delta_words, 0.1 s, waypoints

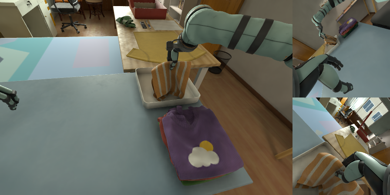R 119 288 447, 1 100 -6, -20 7 98, 0, tips 13 34 103, 17 45 105, 3 44 104. L -354 280 201, 0 100 0, -90 0 -44, 50, tips 12 -8 104, 18 -71 105, 4 -70 106. Base. Head -12 28. Camera 1202, 5 73 69, 100 -7 0

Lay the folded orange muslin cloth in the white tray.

R left 5 down 16 away 23 tipaway 4 tipleft 1t503524488i499483492m501493496 L left 1 tipaway 0t500500500i500500500m500499499 B500500500 E501501
